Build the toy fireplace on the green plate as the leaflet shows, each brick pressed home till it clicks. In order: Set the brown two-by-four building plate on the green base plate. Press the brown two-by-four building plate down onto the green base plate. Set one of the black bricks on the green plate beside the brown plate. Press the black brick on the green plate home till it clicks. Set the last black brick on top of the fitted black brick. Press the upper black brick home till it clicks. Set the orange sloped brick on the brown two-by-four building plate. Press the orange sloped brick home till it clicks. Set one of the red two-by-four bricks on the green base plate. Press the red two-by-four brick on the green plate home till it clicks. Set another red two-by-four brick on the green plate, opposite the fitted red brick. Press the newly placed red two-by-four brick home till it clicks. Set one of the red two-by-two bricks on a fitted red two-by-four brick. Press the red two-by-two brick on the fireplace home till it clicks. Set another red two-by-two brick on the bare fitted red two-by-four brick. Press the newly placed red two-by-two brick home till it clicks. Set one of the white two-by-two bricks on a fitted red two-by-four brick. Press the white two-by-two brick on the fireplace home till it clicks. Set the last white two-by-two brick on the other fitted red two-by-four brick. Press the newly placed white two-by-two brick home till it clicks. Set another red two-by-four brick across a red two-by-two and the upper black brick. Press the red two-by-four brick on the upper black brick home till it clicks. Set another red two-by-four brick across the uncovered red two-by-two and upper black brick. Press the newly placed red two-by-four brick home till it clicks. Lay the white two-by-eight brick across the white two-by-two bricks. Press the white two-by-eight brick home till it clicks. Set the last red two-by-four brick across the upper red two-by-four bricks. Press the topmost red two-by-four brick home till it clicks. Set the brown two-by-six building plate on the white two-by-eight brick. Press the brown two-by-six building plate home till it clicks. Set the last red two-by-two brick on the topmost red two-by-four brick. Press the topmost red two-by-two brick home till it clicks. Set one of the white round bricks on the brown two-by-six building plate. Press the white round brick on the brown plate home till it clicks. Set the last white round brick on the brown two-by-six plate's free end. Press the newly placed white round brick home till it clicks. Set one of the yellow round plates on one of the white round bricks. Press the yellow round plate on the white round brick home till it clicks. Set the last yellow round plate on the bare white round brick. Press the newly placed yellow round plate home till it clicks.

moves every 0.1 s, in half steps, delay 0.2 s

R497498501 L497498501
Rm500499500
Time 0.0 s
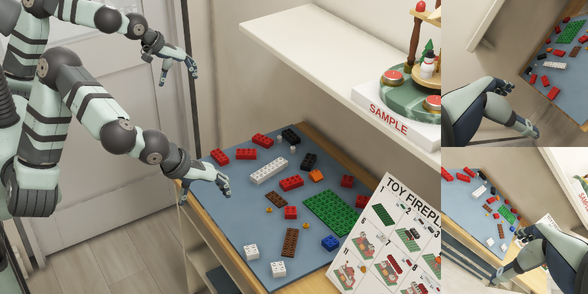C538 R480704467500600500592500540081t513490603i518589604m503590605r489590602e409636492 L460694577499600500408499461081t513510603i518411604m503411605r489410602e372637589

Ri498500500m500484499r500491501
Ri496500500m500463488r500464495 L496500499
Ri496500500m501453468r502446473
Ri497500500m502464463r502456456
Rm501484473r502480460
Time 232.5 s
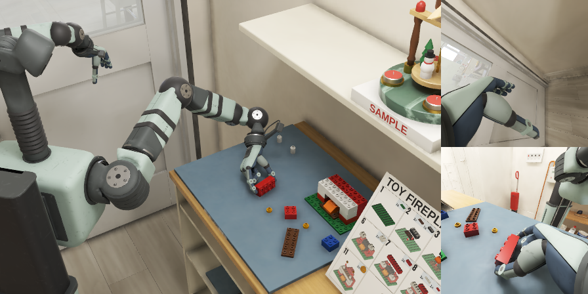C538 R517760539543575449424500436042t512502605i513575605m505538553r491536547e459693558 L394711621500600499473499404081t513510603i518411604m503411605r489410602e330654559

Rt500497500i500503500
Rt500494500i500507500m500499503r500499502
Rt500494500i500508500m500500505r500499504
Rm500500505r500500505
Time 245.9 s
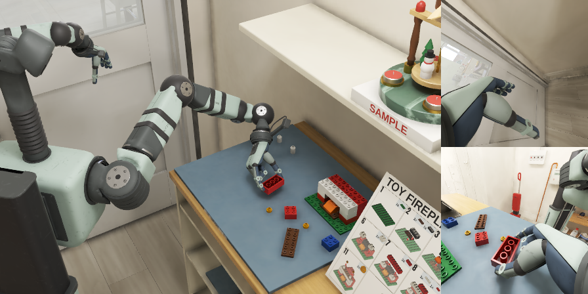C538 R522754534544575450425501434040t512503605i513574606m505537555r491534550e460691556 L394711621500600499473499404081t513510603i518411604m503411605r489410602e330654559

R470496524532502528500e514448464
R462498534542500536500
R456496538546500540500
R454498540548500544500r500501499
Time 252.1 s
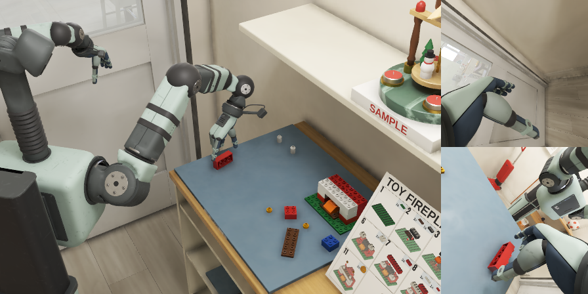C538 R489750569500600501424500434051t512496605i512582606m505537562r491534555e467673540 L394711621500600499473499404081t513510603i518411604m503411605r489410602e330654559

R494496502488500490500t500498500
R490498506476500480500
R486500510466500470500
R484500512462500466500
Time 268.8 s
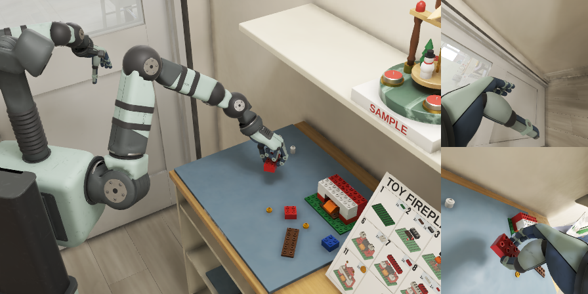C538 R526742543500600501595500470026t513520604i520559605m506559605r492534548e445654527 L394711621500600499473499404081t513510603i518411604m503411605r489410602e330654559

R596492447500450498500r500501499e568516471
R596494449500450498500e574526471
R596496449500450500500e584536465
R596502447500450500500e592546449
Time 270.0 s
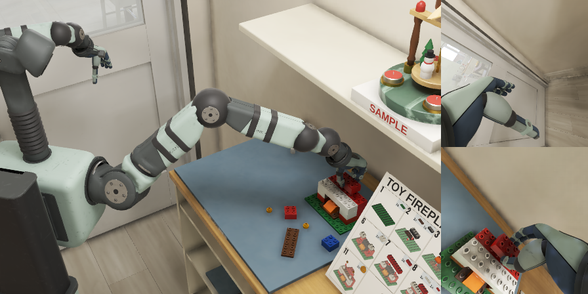C538 R573743519500600500588500548026t513520604i520559605m506559605r492536547e485670503 L394711621500600499473499404081t513510603i518411604m503411605r489410602e330654559

hold
R496500498502498500500
R492502498
R494504496500498500500
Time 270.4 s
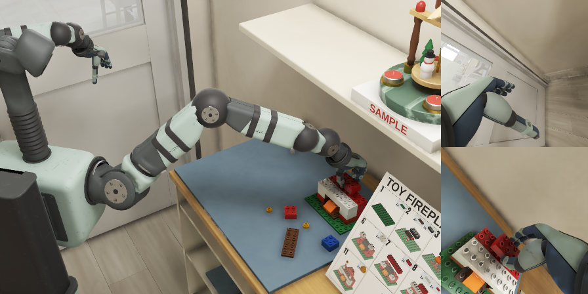C538 R573743519500600500588500548026t513520604i520559605m506559605r492536547e485670503 L394711621500600499473499404081t513510603i518411604m503411605r489410602e330654559

hold
R500502498
R500502498
R500504498
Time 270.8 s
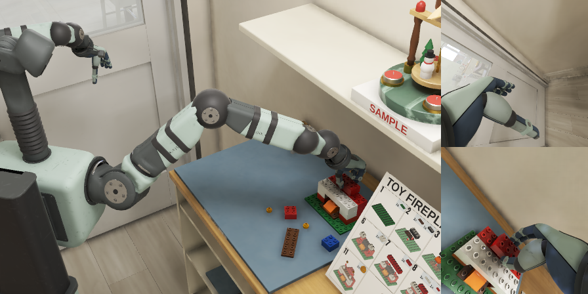C538 R572744519500600501587500549026t513520604i520559605m506559605r492536547e486671502 L394711621500600499473499404081t513510603i518411604m503411605r489410602e330654559

R500504498
R498506498
hold
hold
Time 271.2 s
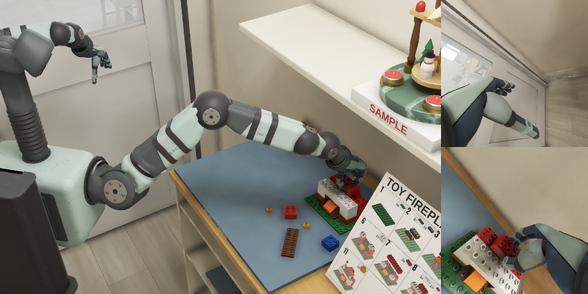C538 R573745518500600501587499549026t513520604i520559605m506559605r492536547e486671502 L394711621500600499473499404081t513510603i518411604m503411605r489410602e330654559

Rt501514497i499493499m499494499
Rt500505499i500498500m500498500
Rt500499500i500501500m500501500
R500504498
Ri500501500m500501500
Rt500499500i500501500m500501500
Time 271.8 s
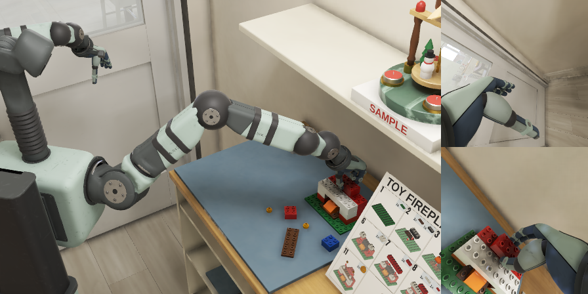C538 R573745519500600501587499549029t513518604i520560605m506560605r492536547e486671502 L394711621500600499473499404081t513510603i518411604m503411605r489410602e330654559

R496496500t500498500i500503500m500503500
Rt500494500i500506500m500506500r500499502
Rr500499504
Rt499497500m500504500r500499506
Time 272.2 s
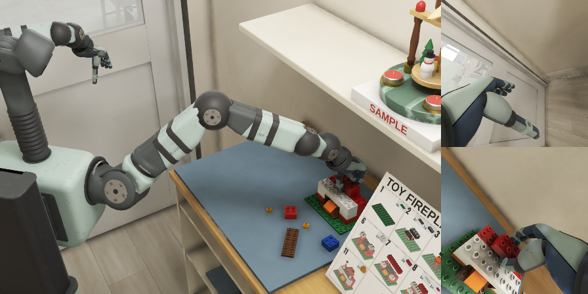C538 R573746519500600501587500549033t513516604i520562605m506562605r492536547e486672502 L394711621500600499473499404081t513510603i518411604m503411605r489410602e330654559

hold
Rr500499504
R496494498r500500503
R496480498r500500502
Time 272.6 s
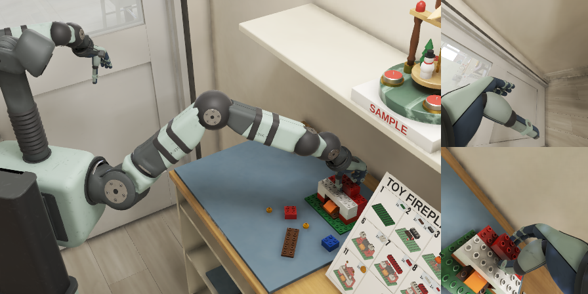C538 R573746519500600501587500549042t513512604i520566605m506566605r492534553e486671503 L394711621500600499473499404081t513510603i518411604m503411605r489410602e330654559

R500466500
R508462506
R518470512
R524488514
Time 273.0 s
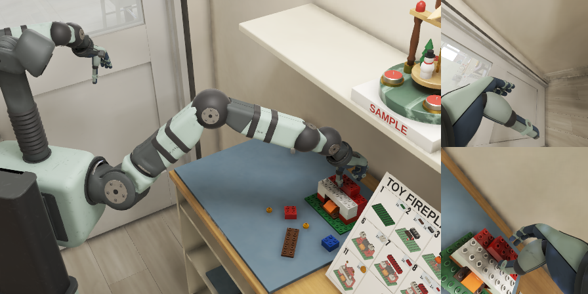C538 R573741519500600501587500549042t512512604i520566605m506567605r492534555e485670502 L394711621500600499473499404081t513510603i518411604m503411605r489410602e330654559

R522508514
R512514508
R502512502
R496516498
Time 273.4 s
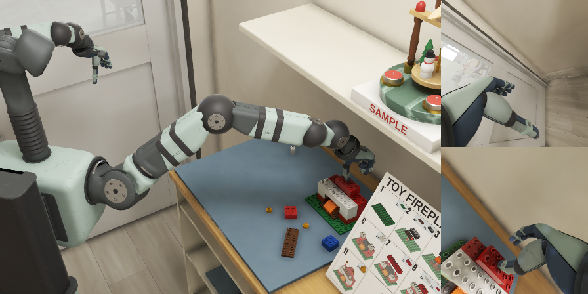C538 R578740522500600501587500549042t512512604i520566605m506567605r492534555e488674502 L394711621500600499473499404081t513510603i518411604m503411605r489410602e330654559

R494522498
R496532498
R500542496
R502542496500500502500t502500500
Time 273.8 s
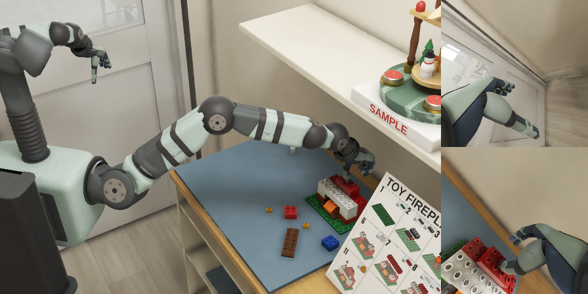C538 R578742522501600501587499549041t511512604i520566605m506567605r492534555e489675502 L393711621500600499473499404081t513510603i518411604m503411605r489410602e330654559

R500536496t503499501
R500518494t504499501
R500496494t505499502
R502488496
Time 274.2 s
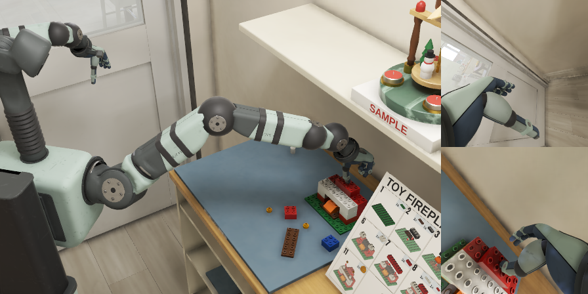C538 R578742523500600500587500550041t510513603i520566605m506567605r492534555e490676503 L393711621500600499473499404081t513510603i518411604m503411605r489410602e330654559

R498482498t504499501
R494480498
Rt499500500
R496494498t498500499
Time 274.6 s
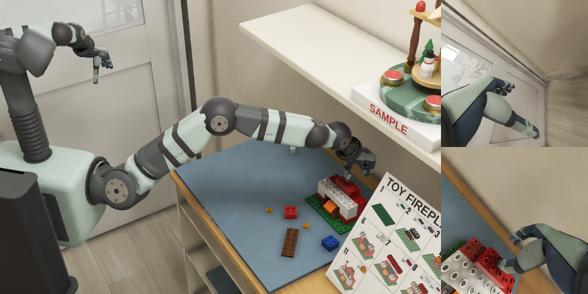C538 R579741522499600500587500549042t515511605i520566605m506567605r492534555e489675502 L395711621500600499473499404081t513510603i518411604m503411605r489410602e330654559

hold
hold
Rt499500500
hold
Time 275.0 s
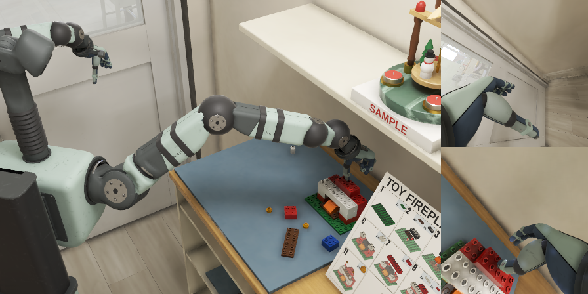C538 R579740522500600501587500549042t514512604i520566605m506567605r492534555e489674502 L394711621500600499473499404081t513510603i518411604m503411605r489410602e330654559

hold
R496496498
R494496498
hold
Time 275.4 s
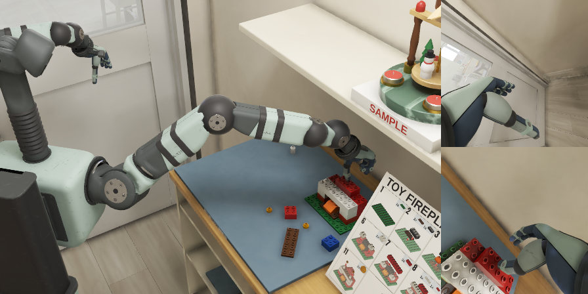C538 R579740522500600501587500549042t513512604i520566605m506567605r492534555e489674502 L394711621500600499473499404081t513510603i518411604m503411605r489410602e330654559

R496498498
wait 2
R498496498
hold
R496494498
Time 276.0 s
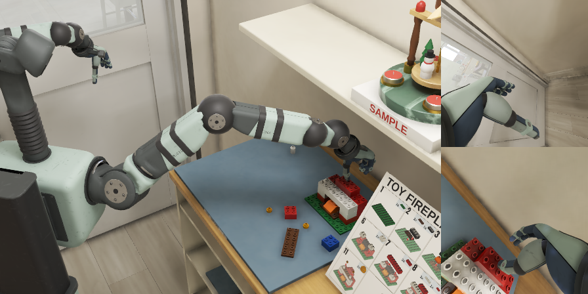C538 R578739522500600501587500549042t513512604i520566605m506567605r492534555e488674502 L394711621500600499473499404081t513510603i518411604m503411605r489410602e330654559

R496494500
R498494500
hold
hold
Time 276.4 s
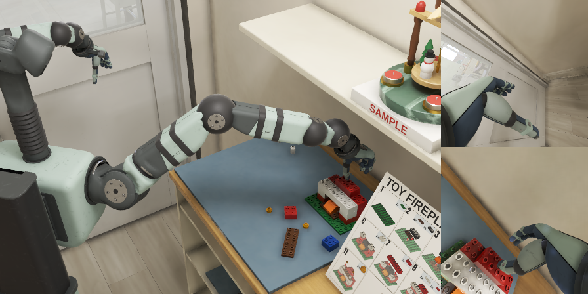C538 R578739522500600501587500549042t513512604i520566605m506567605r492534555e488674502 L394711621500600499473499404081t513510603i518411604m503411605r489410602e330654559

R496498498
hold
Ri500502500m500499500
Rt499495501i498507501m499492497
Rt500487501i496515501m499476482
Rt500481499i494519499m499472466
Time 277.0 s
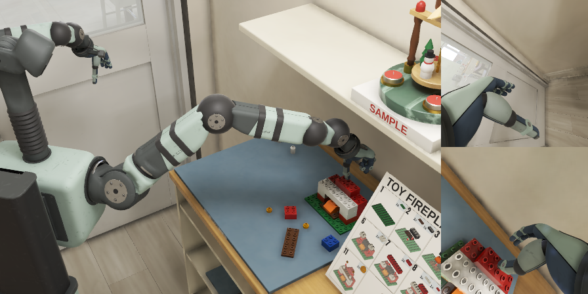C538 R578739522500600501587500549042t513511604i520567605m506566605r492534555e488674502 L394711621500600499473499404081t513510603i518411604m503411605r489410602e330654559

Rt501483498i495515498m499481467
Rt500489498i498509498m500493477
Ri498503499m501498491
Rm501499495
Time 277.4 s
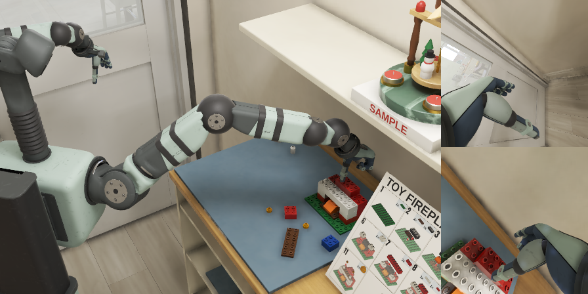C538 R578739522500600501587500549058t513492604i514587605m504537571r492534555e488674502 L394711621500600499473499404081t513510603i518411604m503411605r489410602e330654559

Rm501500497
R492496492500502500500t500508501i499497501
R482494484500508500500t500510498i500494501
R464492468500516500500t500513493i500490498
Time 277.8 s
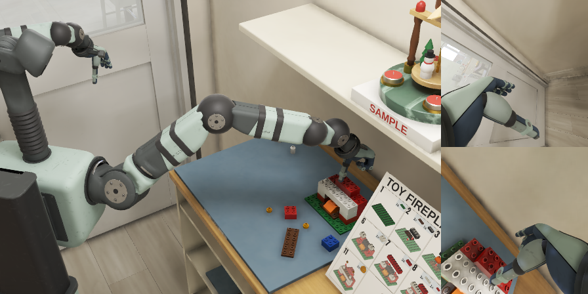C538 R578739522500600501587500549060t513490603i513589604m505537563r492534555e488674502 L394711621500600499473499404081t513510603i518411604m503411605r489410602e330654559

R440490447500524500500t500512488i500490493e452452522
R423488433500532500500t500511489i500490489e440450537
R415490425502536498500t500504494i500491489e440458547
R411502421502538500500t500504497i500497494
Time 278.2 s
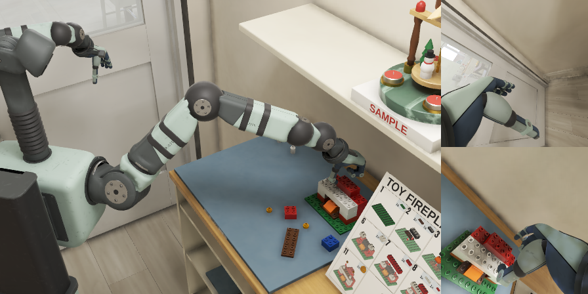C538 R571738515500600500592500539040t513504598i513577603m506537563r492534555e481666504 L394711621500600499473499404081t513510603i518411604m503411605r489410602e330654559

R413516421500540500500i500497496
R413530419500540500500t500501500i500499500m500500499e464488534
R411540419500538500500t500510498i501488497m500500498r500500498e478500538
R415544423500538502500t500501500i500498500m499500500r500500501e488502524
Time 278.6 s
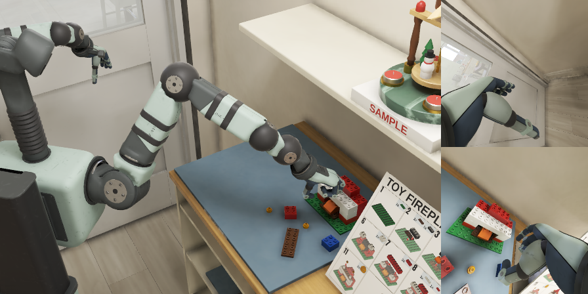C538 R551740496501600501600499508029t513511591i513569592m506537563r492534555e468658512 L394711621500600499473499404081t513510603i518411604m503411605r489410602e330654559

R421542429500536502500r500500501e494500510
R435534443500528500500t500496500m500500501e500500502
R456524460500518500500e504502500
R476514478500510500500
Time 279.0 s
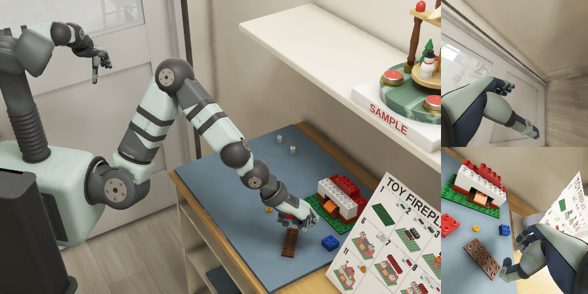C538 R533749480500600500598500481025t513513591i513566592m505537562r492534556e465657516 L394711621500600499473499404081t513510603i518411604m503411605r489410602e330654559

R488506490
hold
hold
hold
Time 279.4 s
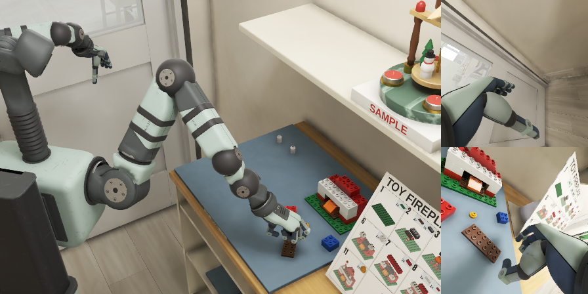C538 R529752476501600500597500475027t513512591i513567592m505537562r492534556e465658516 L394711621500600499473499404081t513510603i518411604m503411605r489410602e330654559

hold
hold
R500500500
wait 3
R498530494
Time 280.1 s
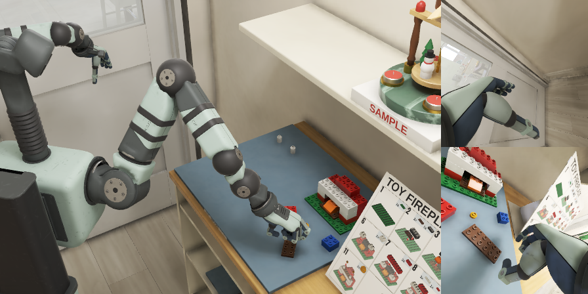C538 R529752477500600500597500475027t513512591i513567592m505537562r492534556e466658516 L394711621500600499473499404081t513510603i518411604m503411605r489410602e330654559

R498558492500498502500
R498562494
R500550498
R498534500
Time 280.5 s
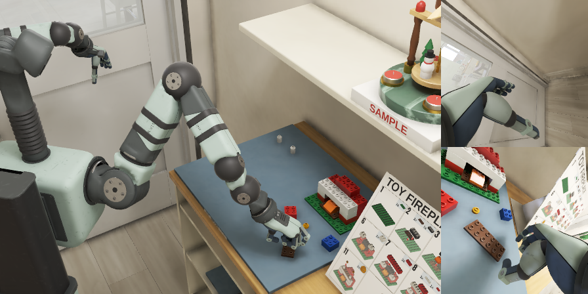C538 R529759476500600500597500475027t513512591i513567592m505537562r492534556e471660514 L394711621500600499473499404081t513510603i518411604m503411605r489410602e330654559

R496520500
hold
hold
R498500498
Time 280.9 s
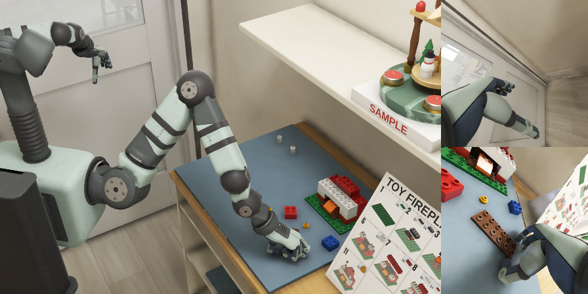C538 R529767476499600500597501476027t513512591i513567592m505537562r492534556e477664513 L394711621500600499473499404081t513510603i518411604m503411605r489410602e330654559

hold
Rt500502500i500498500
Rt501505500i501495500
R498502498t501509500i501491500
Rt501511500i501489500
Ri501489500
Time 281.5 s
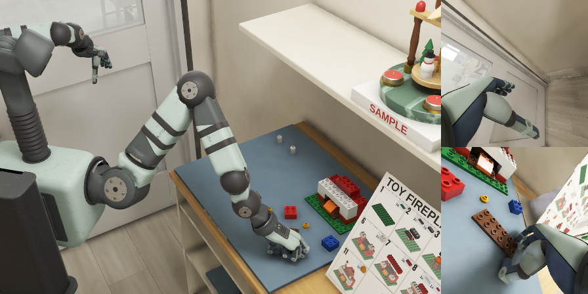C538 R529767476500600500597501476023t513515590i513564591m505537562r492534556e477664513 L394711621500600499473499404081t513510603i518411604m503411605r489410602e330654559

Rt500501500i500499499
R496502498500500500500t500498499i501497498m500500499r500500499
Rt500501498i501493497m500500497r500500497
R496500500t500503498i501492497
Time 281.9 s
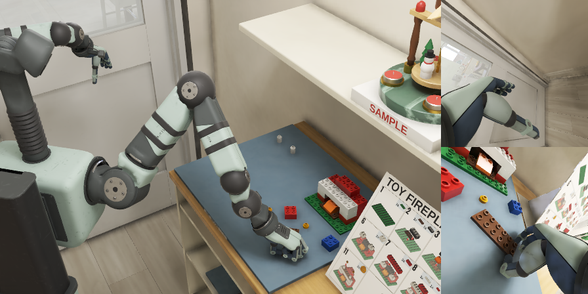C538 R529767476500600500597500476016t514519591i514560592m505537562r492534556e477664513 L394711621500600499473499404081t513510603i518411604m503411605r489410602e330654559

R496490498504500498500t500505499i501492498m500500497
R496478498508500498500t500507498i501491497m500500497r500500498
R496462498510500496500r500500498e484486500
R498450498510500496500m500500497r500500498e480488514
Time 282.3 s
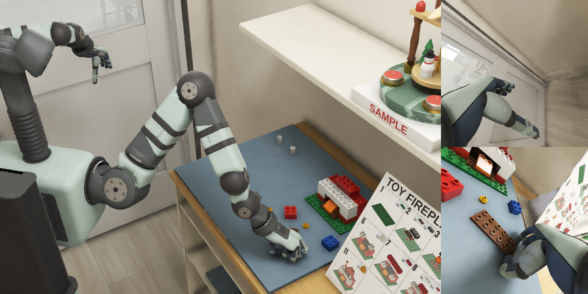C538 R529766476500600502597500476016t514519590i514558591m505537559r492534553e477664512 L394711621500600499473499404081t513510603i518411604m503411605r489410602e330654559

R504440502510498498500e474482508
R512434510510492498500m500500498r500500498e470478500
R530434522510482496500m500500498e484490504
R550438534508472498500e498498498
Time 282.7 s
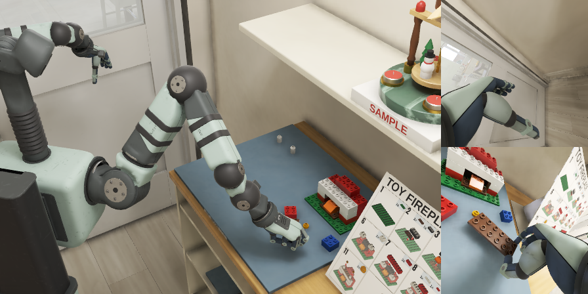C538 R530755477502600509597500477016t514519591i514558591m505537556r492534551e472661513 L394711621500600499473499404081t513510603i518411604m503411605r489410602e330654559

R568446547504464500500i501491497m500500498r500501498e508500486
R576458555502458500500e520506474
R581474559500456500500
R583486557500456500500
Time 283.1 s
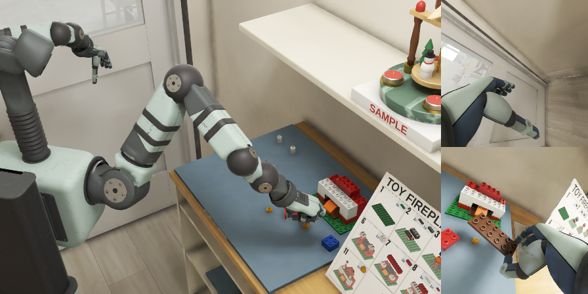C538 R542743485500599514600500499016t514519591i514558591m505537554r492535548e470659511 L394711621500600499473499404081t513510603i518411604m503411605r489410602e330654559

R583494557500456498500m500501499r500501499e558542467
R578498555500458498500e562554471
R564510547500464500500e556556470
R550522538502472500500
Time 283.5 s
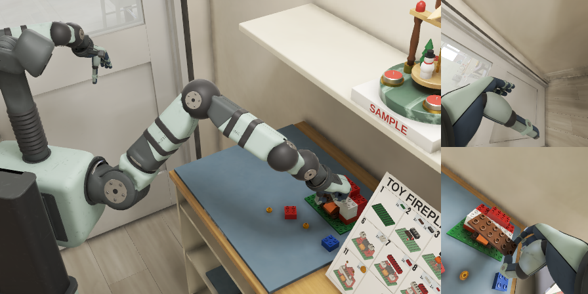C538 R560741498496599513595500532017t514519591i514558591m505537553r492536547e480665504 L394711621500600499473499404081t513510603i518411604m503411605r489410602e330654559

R528526522502484498500
R510522508500494498500
R500512502500498498500
hold
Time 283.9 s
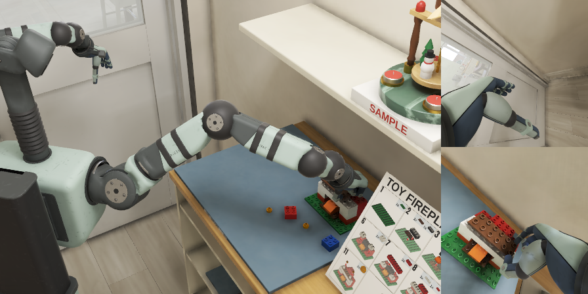C538 R570746505493599513588500548017t514519591i514558591m505538552r492536547e490675498 L394711621500600499473499404081t513510603i518411604m503411605r489410602e330654559

hold
hold
R500500498498500506500
R502500498496500510500
R504498498496500512500
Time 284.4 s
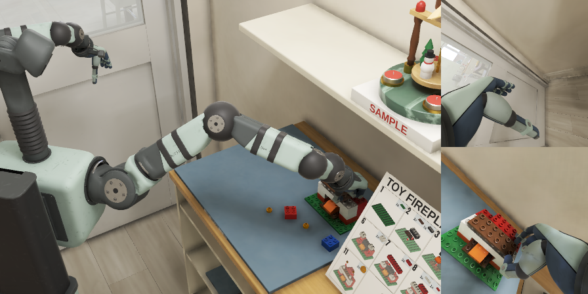C538 R570747506494599513588499548017t514519591i514558591m505538552r492536547e491677498 L394711621500600499473499404081t513510603i518411604m503411605r489410602e330654559

R504498498496500512500
R500498498498500508500
hold
hold
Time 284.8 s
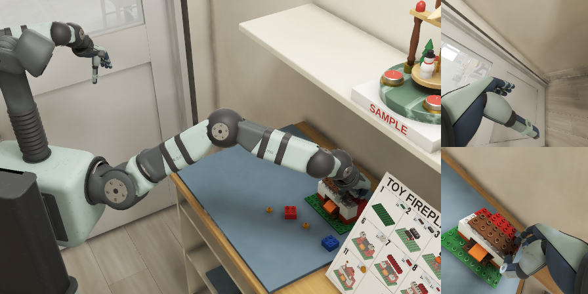C538 R571747505485598510587508548017t514519591i514558591m505538552r492536547e493680495 L394711621500600499473499404081t513510603i518411604m503411605r489410602e330654559

hold
hold
R496506498500502498500
R494512498
R496510500500500498500
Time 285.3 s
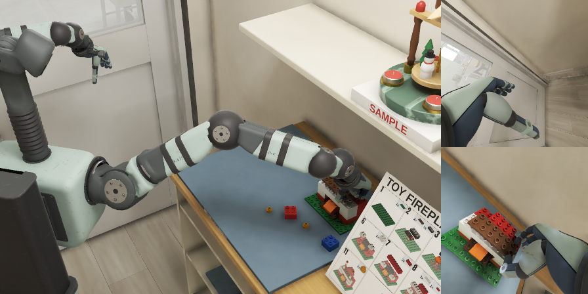C538 R571747505484598510587509548017t514519591i514558591m505538552r492536547e493680495 L394711621500600499473499404081t513510603i518411604m503411605r489410602e330654559

R498506502
R500504500
R500502500
hold
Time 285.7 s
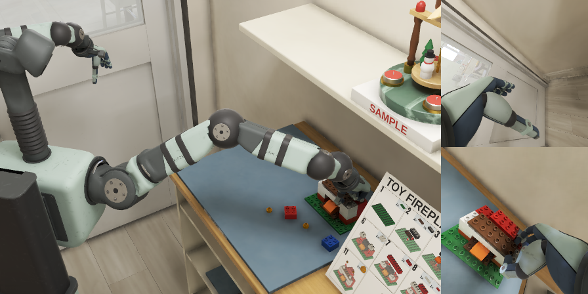C538 R571749506485598510588508548017t514519591i514558591m505538552r492536547e493680496 L394711621500600499473499404081t513510603i518411604m503411605r489410602e330654559

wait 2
Rt501504499i501496499
Rt500501500i500499500
Rt500499500i500501500
hold
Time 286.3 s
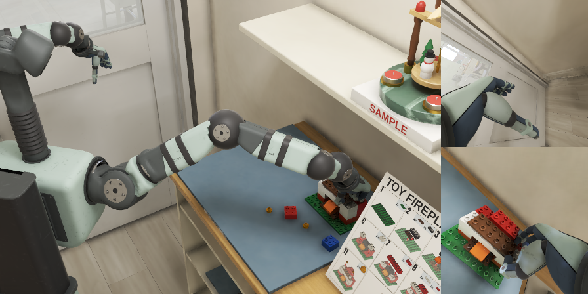C538 R571749506485598510588508548017t514519591i514558591m505538552r492536547e493681496 L394711621500600499473499404081t513510603i518411604m503411605r489410602e330654559

R498500498t500498500i500502500
hold
Rt499496500i499504500
Rt499496500i499505500
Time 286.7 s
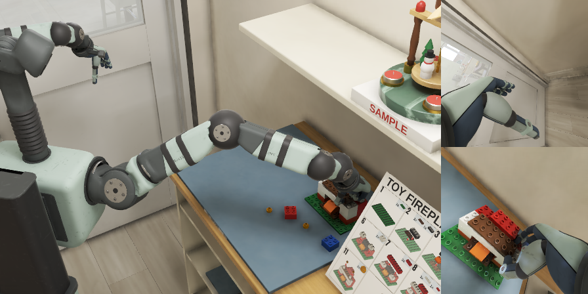C538 R571750506485598510588508548019t514517591i514559591m505538552r492536547e493681496 L394711621500600499473499404081t513510603i518411604m503411605r489410602e330654559

Rt499498500i499505500
hold
R498494500498500498500t500501500
R498486500496500494500
